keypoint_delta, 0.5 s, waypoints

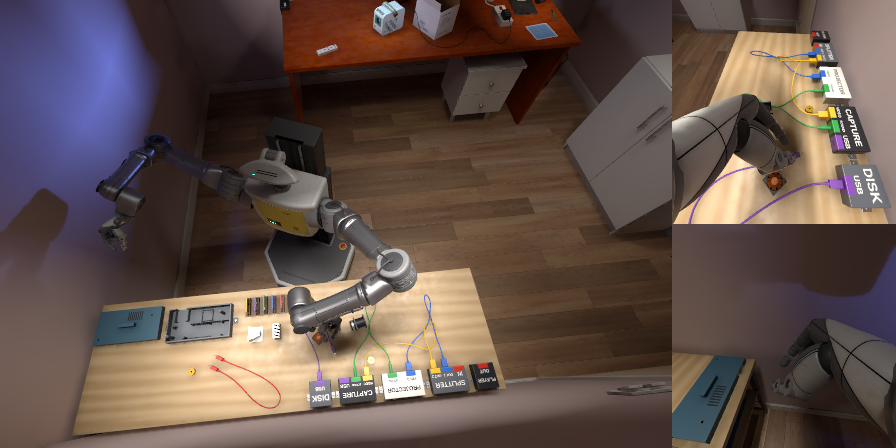R -890 1091 461, -4 82 -57, -100 0 8, 12, tips 15 31 134, 16 71 136, 7 47 80, -11 44 71. L -63 1196 138, -7 82 -57, -87 -32 -36, 4, tips 16 -36 134, 17 -65 136, 7 -47 80, -11 -43 71. Base. Camera 1335, -3 89 45, 100 3 0

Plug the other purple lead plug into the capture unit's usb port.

R500500500495500500504500500t500500500i500500500m500500500r500500499 L503590493496500500503503503t500501500i500500500m500500500r500500500 B500500500
